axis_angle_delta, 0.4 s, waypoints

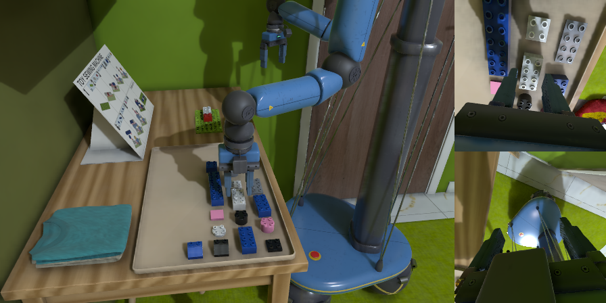R 326 -266 158, 0 1 -100, -63 -78 0, 94. L 328 468 46, 0 0 -100, -96 -27 0, 41. Base. Camera 194 1153 574, 20 -84 -51, -98 -22 -2

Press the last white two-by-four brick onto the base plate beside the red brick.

right position: 0.0 0.0 0.0
left position: 0.0 0.0 -2.2
base: 0.0 0.0 0.0
